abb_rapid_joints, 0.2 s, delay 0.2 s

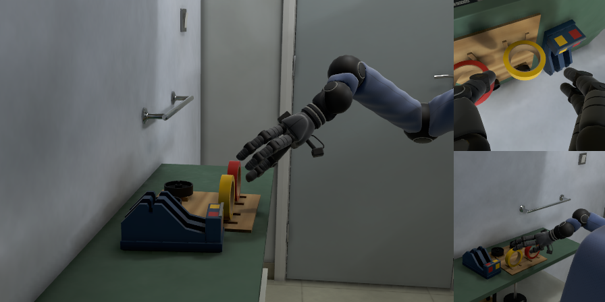R joints 48 49 -44 128 -61 -36 48, 759 -101 909, 65 48 -59, -17 85 50, 120, tips 0 -72 177, 15 71 179, -15 71 179. Torso joints 590. Base. Camera 411 1140 1236, 30 -93 -22, -95 -31 1
MoveAbsJ [48.1,48.8,-44.3,128.5,-60.7,-36.5,48.4], vmax, fine, tool0;
g_MoveTo 120.0;
Set_thumb [0.0,-71.9,176.6];
Set_index [15.2,70.6,178.5];
Set_middle [-15.2,70.6,178.5];
Set_torso [589.6];
Set_base [0.0,0.0,0.0];

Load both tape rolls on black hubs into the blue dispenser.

MoveAbsJ [45.3,46.4,-45.4,125.1,-56.5,-39.0,42.8], vmax, fine, tool0;
g_MoveTo 120.2;
Set_thumb [0.0,-70.5,176.6];
Set_index [15.2,70.9,178.5];
Set_middle [-15.2,70.9,178.5];
Set_base [-0.1,0.0,0.0];
